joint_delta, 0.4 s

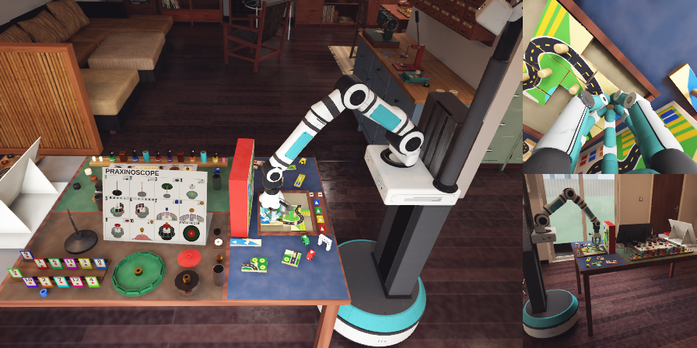R joints -13 46 97 0 39 25, 593 127 824, -3 -1 -100, 98 -19 -3, 6, tips 0 -11 147, 11 -4 147, 7 9 147, -6 9 146, -10 -3 147. Torso joints 689. Base. Camera 680 1213 1880, -3 -80 -60, -100 2 2

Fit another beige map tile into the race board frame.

R501512497500491499494t500513492i480505488m488484487r510486488l521504487 B500500500
